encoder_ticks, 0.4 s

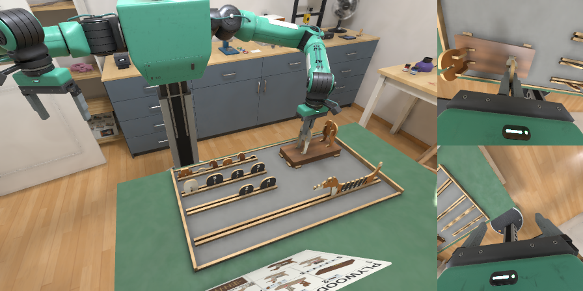R joints 99 74 -82 127 -78 102 -103, 427 -348 391, -1 0 -100, -39 -92 0, 110. L joints 31 75 -45 112 74 -83 33, 463 454 151, 0 0 -100, 0 -100 0, 6. Torso joints 760. Base. Camera 1040 -106 687, -74 23 -64, 32 95 -3
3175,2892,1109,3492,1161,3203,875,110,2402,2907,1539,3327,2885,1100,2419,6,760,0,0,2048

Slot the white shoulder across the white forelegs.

3175,2892,1109,3491,1161,3203,875,110,2395,2903,1535,3323,2876,1109,2420,0,760,0,0,2048
